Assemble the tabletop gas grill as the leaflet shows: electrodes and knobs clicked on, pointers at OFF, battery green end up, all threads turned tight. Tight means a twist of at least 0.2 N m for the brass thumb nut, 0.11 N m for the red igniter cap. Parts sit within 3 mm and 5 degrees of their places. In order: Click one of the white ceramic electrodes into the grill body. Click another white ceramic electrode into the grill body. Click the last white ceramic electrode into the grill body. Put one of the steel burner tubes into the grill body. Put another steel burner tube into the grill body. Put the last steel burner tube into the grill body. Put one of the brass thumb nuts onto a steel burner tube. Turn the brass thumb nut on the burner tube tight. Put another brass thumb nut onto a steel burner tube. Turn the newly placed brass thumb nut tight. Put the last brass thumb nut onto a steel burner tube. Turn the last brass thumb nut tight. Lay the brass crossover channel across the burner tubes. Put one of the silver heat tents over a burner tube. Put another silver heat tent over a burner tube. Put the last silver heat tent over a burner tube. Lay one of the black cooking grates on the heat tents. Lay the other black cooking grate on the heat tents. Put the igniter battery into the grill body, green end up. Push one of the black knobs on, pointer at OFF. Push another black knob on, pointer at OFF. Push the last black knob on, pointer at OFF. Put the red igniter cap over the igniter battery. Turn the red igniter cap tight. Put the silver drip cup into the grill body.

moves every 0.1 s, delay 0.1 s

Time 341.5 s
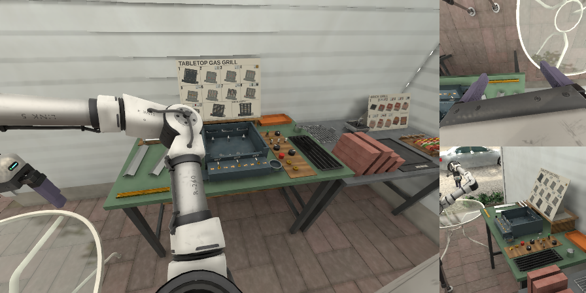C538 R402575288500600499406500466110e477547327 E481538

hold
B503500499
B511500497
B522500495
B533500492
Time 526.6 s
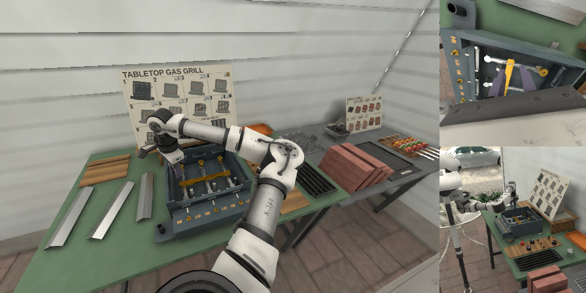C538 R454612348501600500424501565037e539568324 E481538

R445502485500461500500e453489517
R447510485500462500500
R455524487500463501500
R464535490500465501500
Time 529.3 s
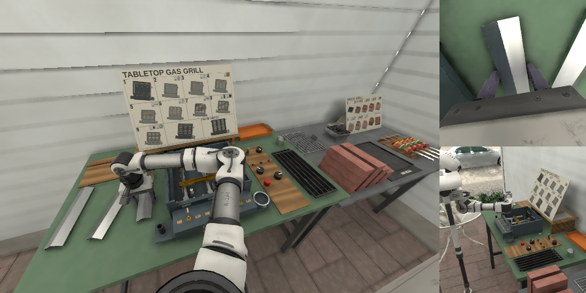C538 R419648339499600500405499468056e510584335 E481538

R500500500500500500490
R500500500500500500490
R500500500500500500490
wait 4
R500490500
R500477500
R502461501
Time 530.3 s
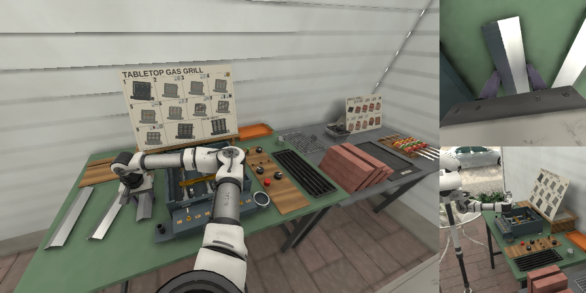C538 R419647339500600500405500468056e510584335 E481538

R506450501
R513442503e512473496
R520441504e516473494
R530445506e526476491
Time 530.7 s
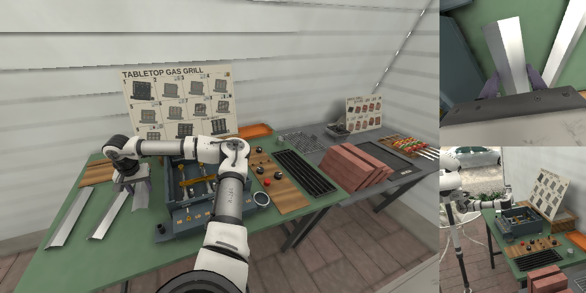C538 R422627340499600500405499468056e513574335 E481538

R540452507e533480488
R550464510e542482483
R556476511e548477476
R555491511e547486475
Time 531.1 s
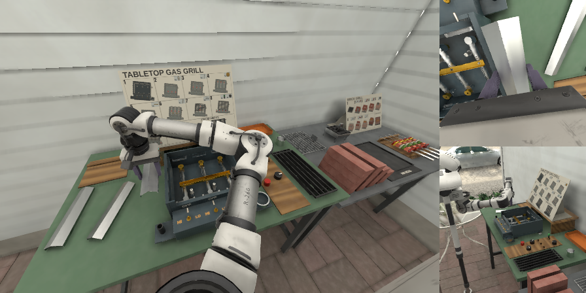C538 R438608343499600500405499467056e526565330 E481538

R549504509
R537521507
R526533506
R514534503
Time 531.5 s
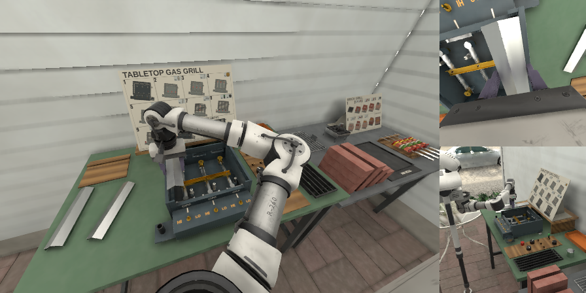C538 R458609347499600500405499467056e544564321 E481538

R505527501
R501514500
R500504500
hold
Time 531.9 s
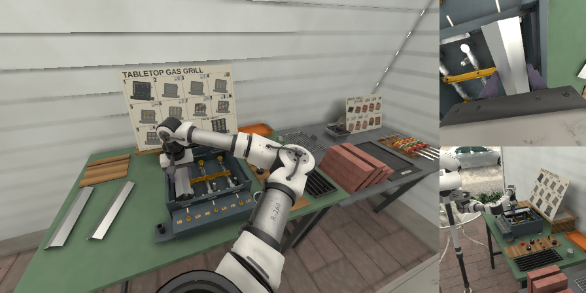C538 R462620348499600499405499467056e548570320 E481538

hold
hold
R500505500
R500510500
R500511500
